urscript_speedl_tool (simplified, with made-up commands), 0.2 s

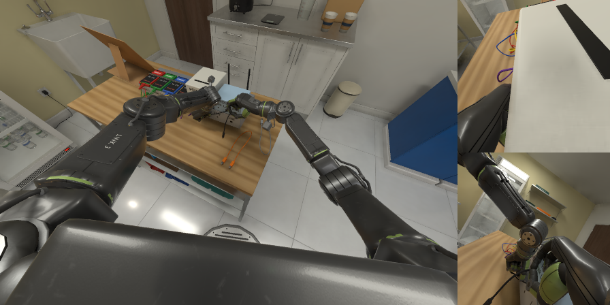R 6 453 499, -65 73 22, -61 -67 42, 0, tips 18 39 107, 20 51 109, 7 46 63, -10 43 56, -22 42 51. L -126 579 614, 23 91 34, 97 -18 -16, 0, tips 12 -37 105, 19 -55 107, 7 -45 63, -10 -43 56, -22 -42 51. Base. Head 7 57. Camera 605, 0 84 55, 100 0 0

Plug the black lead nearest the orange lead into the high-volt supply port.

right: speedl(in_tool([0.000, 0.000, 0.000, 0.00, 0.00, 0.00]), a=5)
right: rq_move(254)
right: set_thumb([0.000, 0.000, 0.000])
right: set_index([0.000, 0.000, 0.000])
right: set_middle([0.000, 0.000, 0.000])
right: set_ring([0.000, 0.000, 0.000])
right: set_little([0.000, 0.000, 0.000])
left: speedl(in_tool([-0.010, -0.009, 0.000, 0.00, 0.00, 0.00]), a=5)
left: rq_move(255)
left: set_thumb([0.000, 0.000, 0.000])
left: set_index([0.000, 0.000, 0.000])
left: set_middle([0.000, 0.000, 0.000])
left: set_ring([0.000, 0.000, 0.000])
left: set_little([0.000, 0.000, 0.000])
set_base([0.000, 0.000, 0.00])
set_head([0.00, 0.00])
